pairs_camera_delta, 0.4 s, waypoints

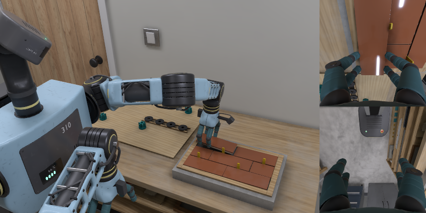R -117 266 777, 7 85 52, 47 -48 74, 112, tips 19 -66 131, 19 66 131, -19 66 131, -19 -66 131. L 190 126 1228, 0 85 53, -48 47 -74, 52, tips 19 33 131, 19 -35 131, -19 -35 131, -19 34 131. Base. Camera 832, -7 -85 -52

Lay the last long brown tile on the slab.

R: position x=+0 y=+0 z=+0 | L: position x=+2 y=+8 z=+2 rotation rx=+0.2 ry=-0.3 rz=+0.5 grip=-14 thumb thumb_x=+0 thumb_y=-12 thumb_z=-3 index index_x=+0 index_y=+19 index_z=-4 middle middle_x=+0 middle_y=+19 middle_z=-4 ring ring_x=+0 ring_y=-17 ring_z=-4 | base forward=+0 left=+0 turn_left=+0.0
